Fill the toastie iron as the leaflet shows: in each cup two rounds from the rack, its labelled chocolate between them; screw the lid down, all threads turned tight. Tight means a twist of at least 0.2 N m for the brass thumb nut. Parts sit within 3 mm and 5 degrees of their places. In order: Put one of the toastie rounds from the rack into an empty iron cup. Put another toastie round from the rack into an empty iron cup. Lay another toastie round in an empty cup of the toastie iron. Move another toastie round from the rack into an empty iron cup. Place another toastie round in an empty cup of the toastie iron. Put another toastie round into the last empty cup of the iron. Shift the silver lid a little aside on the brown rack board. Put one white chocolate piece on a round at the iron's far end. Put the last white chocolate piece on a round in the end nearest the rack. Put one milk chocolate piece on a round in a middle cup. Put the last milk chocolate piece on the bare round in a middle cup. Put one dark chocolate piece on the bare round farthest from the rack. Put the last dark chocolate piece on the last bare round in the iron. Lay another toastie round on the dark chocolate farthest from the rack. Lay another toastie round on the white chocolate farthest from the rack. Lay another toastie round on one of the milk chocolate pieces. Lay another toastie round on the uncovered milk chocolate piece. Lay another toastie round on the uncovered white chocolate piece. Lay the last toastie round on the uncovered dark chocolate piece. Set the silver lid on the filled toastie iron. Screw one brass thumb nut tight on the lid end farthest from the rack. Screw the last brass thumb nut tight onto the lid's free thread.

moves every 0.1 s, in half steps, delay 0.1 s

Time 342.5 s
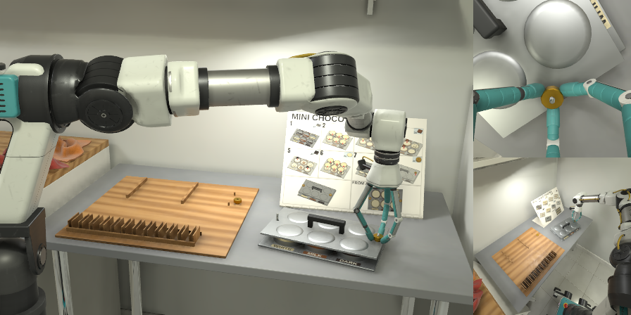C519 R596654546500600500600500499019t500484698i514508699m487509698e544543478

R497498498500516500500
R497498498500512500500i465490485m527476485
R497498498500510500500
R497498498500500500500
Ri463491484m526474485
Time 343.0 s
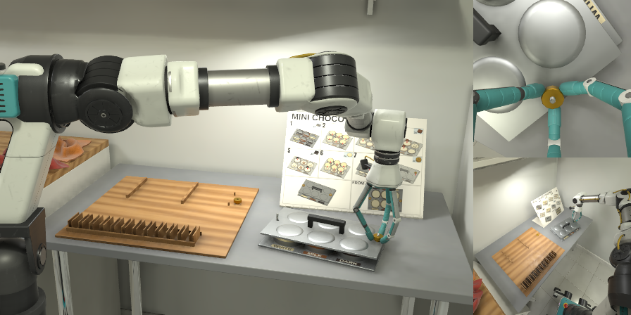C519 R596654546500600500600500490019t500484698i515508699m488510698e544543478

hold
hold
hold
R497496498500492500500t500519493i468491487m522477487
R497496498500482500500t500508498i486497496m509490496
R497498498500478500500t500499500i501500500m500501500
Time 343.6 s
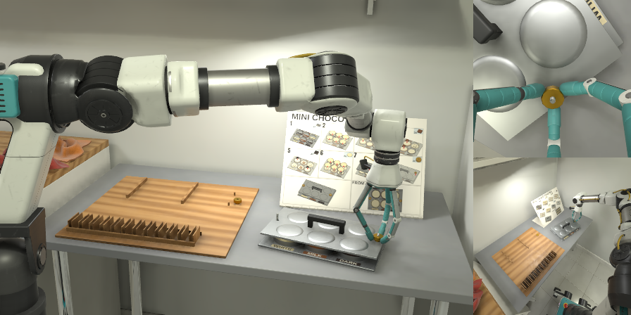C519 R596654546500600500600500494019t500484698i515508699m488510698e544543478

R497494498500482500500t500499500i501500500m499501500
R497482498t500498500i502500500m499501500
R498468499500494500500t500498500i501500500m499501500
R498458499t500496500i504502500m496502500
R497458498t500496500m495501500
